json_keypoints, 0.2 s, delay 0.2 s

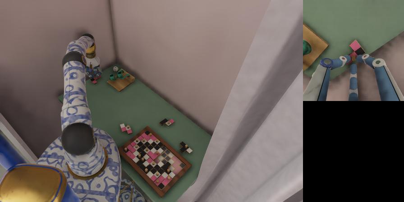R 680 157 800, 0 0 -100, 34 94 0, 18, tips 0 -17 146, 15 8 146, -15 9 147. Base. Camera -306 -267 1784, 64 4 -77, 10 -99 3
{"arm": {"points": [681.0, 157.2, 919.5, 674.1, 139.5, 799.5, 686.9, 175.4, 799.5], "thumb": [0.0, -17.0, 146.0], "index": [14.6, 8.3, 146.2], "middle": [-15.2, 8.7, 146.5]}, "base": [0.0, 0.0, 0.000]}

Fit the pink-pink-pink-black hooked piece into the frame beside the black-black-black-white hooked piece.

{"arm": {"points": [681.1, 157.2, 906.0, 674.4, 139.6, 786.0, 687.2, 175.4, 786.0], "thumb": [0.0, -17.1, 146.0], "index": [14.7, 8.4, 146.1], "middle": [-14.6, 8.2, 146.5]}, "base": [-0.1, 0.0, 0.000]}
